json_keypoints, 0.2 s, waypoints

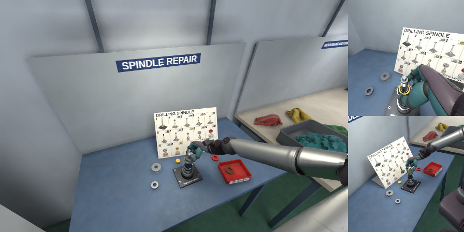R 501 120 163, -23 52 -82, 92 40 0, 18, tips 16 23 124, 15 67 125, 7 45 64, -10 43 57, -22 42 51. Base. Camera 29 160 765, 81 7 -58, 8 -100 0
{"arm": {"points": [528.3, 57.0, 261.6, 483.7, 112.4, 163.1, 518.5, 127.6, 163.2], "thumb": [16.2, 22.9, 124.0], "index": [15.2, 66.7, 124.9], "middle": [6.6, 45.1, 63.7], "ring": [-9.9, 42.9, 56.7], "little": [-21.8, 41.6, 51.0]}, "base": [0.0, 0.0, 0.000]}

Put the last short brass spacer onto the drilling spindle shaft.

{"arm": {"points": [529.0, 56.5, 260.1, 485.0, 112.6, 162.0, 516.8, 126.9, 162.1], "thumb": [16.2, 23.4, 124.0], "index": [15.2, 66.2, 124.9], "middle": [6.6, 43.9, 63.7], "ring": [-10.0, 43.0, 56.8], "little": [-21.3, 41.2, 51.5]}, "base": [-0.4, 0.3, 0.000]}
